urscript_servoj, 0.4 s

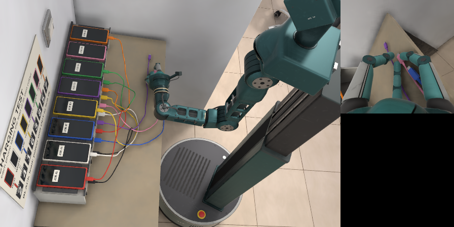R joints -19 -6 98 -98 -78 -91, 446 -113 18, 44 -73 -53, -27 45 -85, 16, tips 0 -17 153, 14 8 152, -14 8 152. Torso joints 663. Base. Camera 205 733 1228, 7 -49 -87, -89 -41 17
servoj([-0.3395, -0.1038, 1.7110, -1.7087, -1.3656, -1.5799])
rq_move(228)
set_thumb([0.000, -0.017, 0.153])
set_index([0.014, 0.008, 0.152])
set_middle([-0.014, 0.008, 0.152])
set_torso([0.663])
set_base([0.000, 0.000, 0.0000])

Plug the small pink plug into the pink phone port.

servoj([-0.3321, -0.1006, 1.6856, -1.7033, -1.3603, -1.5618])
rq_move(250)
set_thumb([0.000, -0.009, 0.150])
set_index([0.005, 0.003, 0.149])
set_middle([-0.007, 0.004, 0.149])
set_base([0.000, 0.000, 0.0001])
